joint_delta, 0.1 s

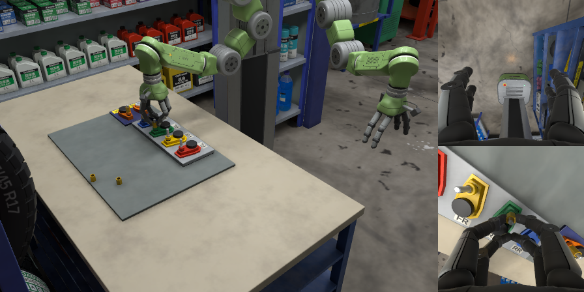R joints 86 -31 70 77 113 156 163, 104 -534 74, 0 0 -100, -72 -70 0, 10, tips 18 -12 146, 18 13 146, -18 5 144, -18 -6 144. L joints -15 42 -4 76 118 150 -137, 601 57 76, 0 0 -100, 0 -100 0, 126, tips 18 74 147, 18 -74 147, -18 -74 147, -18 74 147. Torso joints 750. Base. Camera 1335 -1005 826, -72 42 -55, 51 86 -1

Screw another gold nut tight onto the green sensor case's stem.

R500501503496499501496490t500503499i500495499m500497499r500503499 L500500500500500501500500 B500500500
